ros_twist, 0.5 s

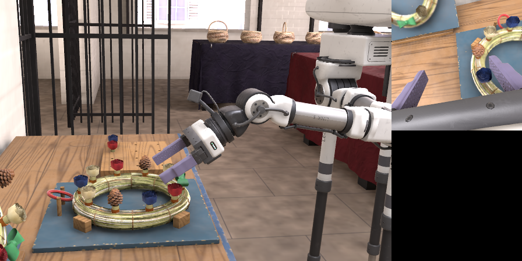R 882 270 169, 82 -16 -54, -19 -98 0, 100. Base. Camera 1174 1117 482, -38 -89 -26, -92 39 2

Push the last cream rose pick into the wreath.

finished: true
